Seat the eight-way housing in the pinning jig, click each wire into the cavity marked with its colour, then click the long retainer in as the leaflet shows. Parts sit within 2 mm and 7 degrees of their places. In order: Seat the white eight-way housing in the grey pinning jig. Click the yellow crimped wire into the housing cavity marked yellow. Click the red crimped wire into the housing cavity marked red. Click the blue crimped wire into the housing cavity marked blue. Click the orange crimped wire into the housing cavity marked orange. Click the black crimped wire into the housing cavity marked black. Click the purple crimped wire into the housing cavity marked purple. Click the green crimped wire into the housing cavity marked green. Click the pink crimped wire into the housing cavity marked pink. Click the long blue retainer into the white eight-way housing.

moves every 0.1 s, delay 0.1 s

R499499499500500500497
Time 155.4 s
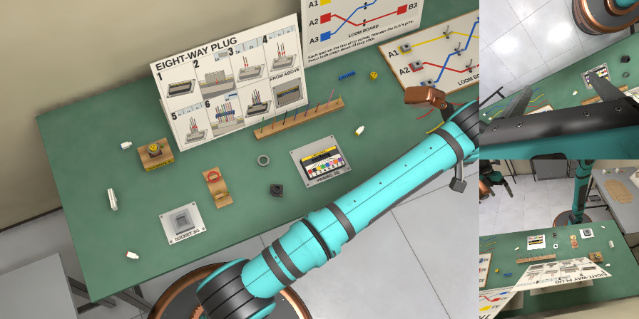C568 R611774356500600500401500486110

R492500499501501500500
R480503499502504500495
R463506500504507500500
R450509500505509499495
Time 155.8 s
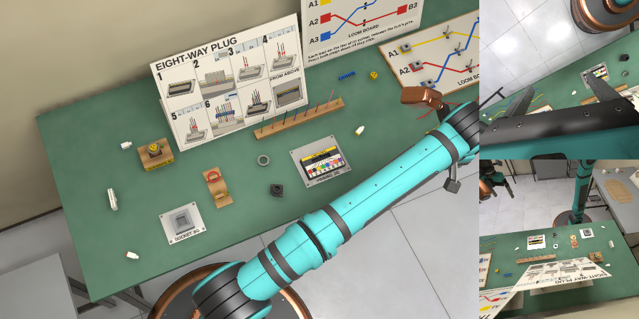C568 R605775356500600502401500490102

R442511501506511499500
R438512501507512499495
R437512502507512500500
R438512501507511500496
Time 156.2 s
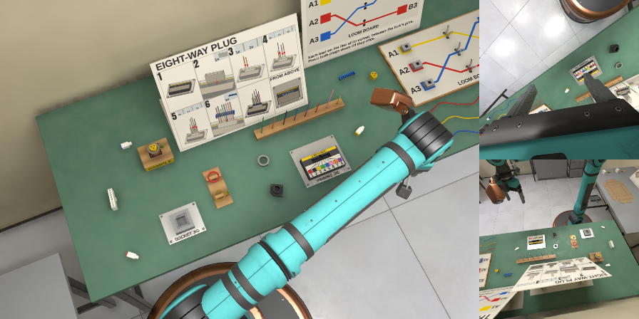C568 R583780357502600509400502504092

R438512501507511500500
R438512501507511499497
R438511501507512499500
R438512501507512499497
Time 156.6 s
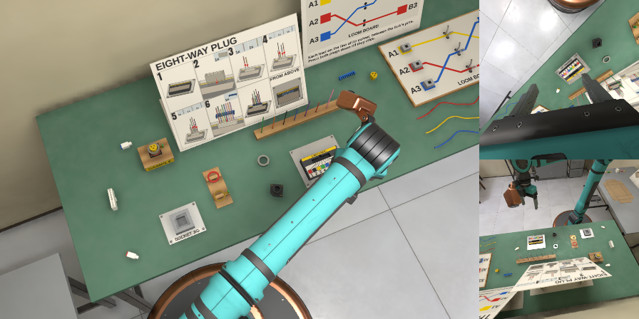C568 R561784358505599516402502519085

R439512501507512499500
R439512501507511498500
R440511501506511498500
R440511501506511498500
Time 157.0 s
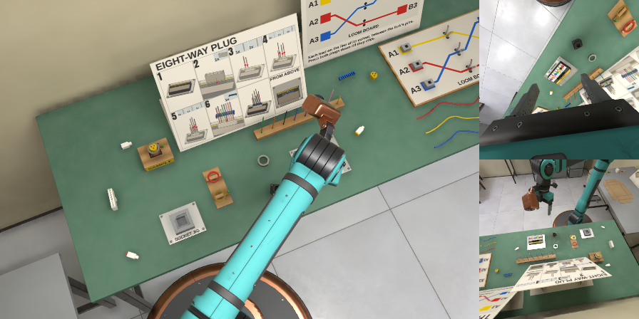C568 R539789359511597523406503533082

R443511501506511499500
R447510501506510498503
R451510501505509498500
R453509501505508498495
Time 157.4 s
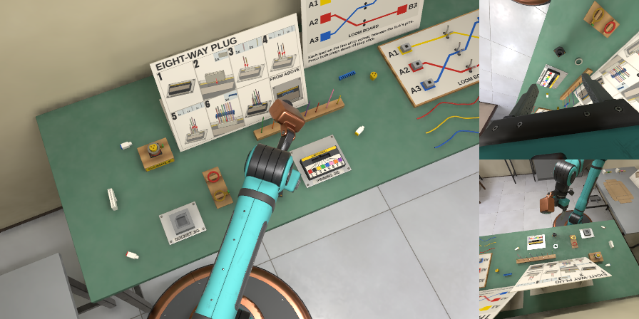C568 R519793359517595527411503546085

R455509501505508499500
R455509501505508499500
R456509502504508498500
R456509502504508498500
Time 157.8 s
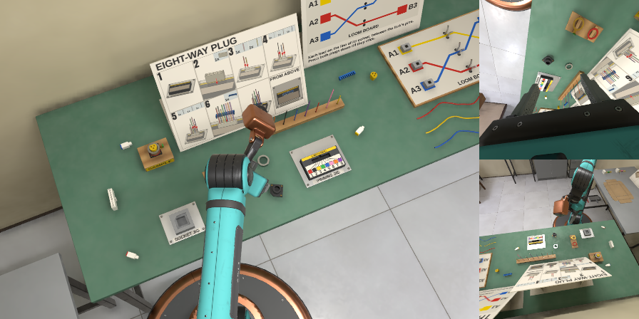C568 R503797359523592531417502555080

R456508502504508498500
R456508501504509498500
R455509501503509498500
R454509502503509498500
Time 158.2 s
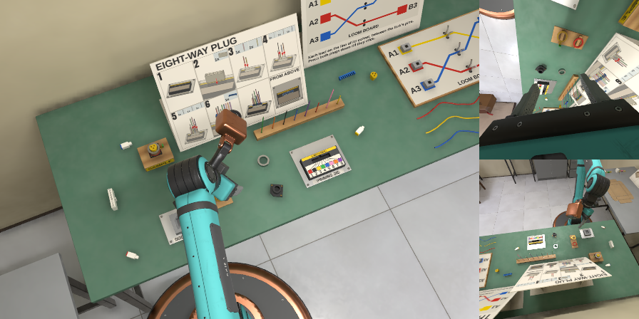C568 R488800360530590532423502564080

R453509502503509498500
R450510502504509497500
R447511501504510497500
R443511501504510496500
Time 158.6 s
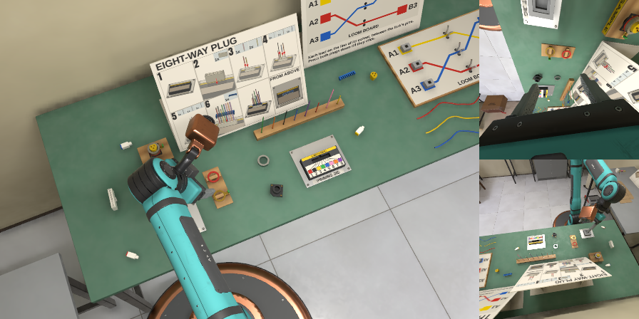C568 R470804360537587533432501573080

R441511501503511496500
R439512501503511496500
R439513501503512495500
R439513500503512495500
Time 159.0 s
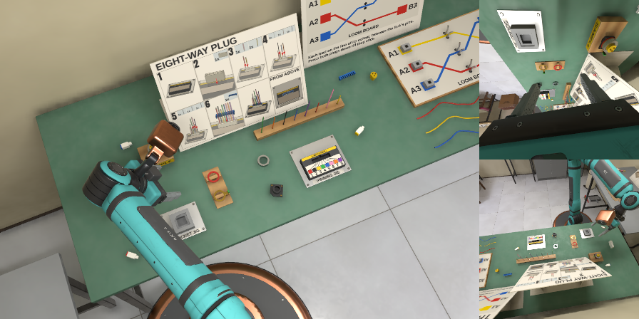C568 R449809361546583532443501582080

R439512500503512495500
R439512499502512495500
R439511500502512494500
R439512500502512494500
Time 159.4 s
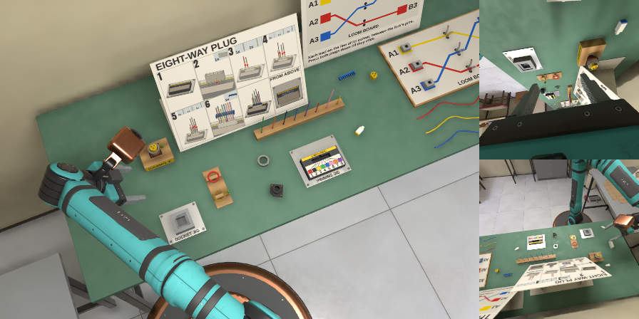C568 R427813360556578527456501590080

R439513500503512494500
R445516500502511495500
R460523501502509496500
R478529502501506498500
